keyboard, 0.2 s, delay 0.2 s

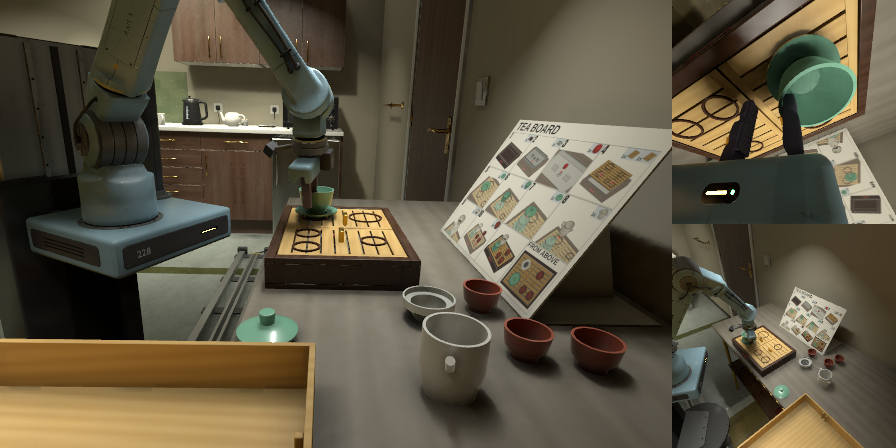R -42 172 795, 4 98 19, 21 -19 96, 31. Base. Camera 1098, 1 28 96, 100 -3 0

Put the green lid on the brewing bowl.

> a1 r12
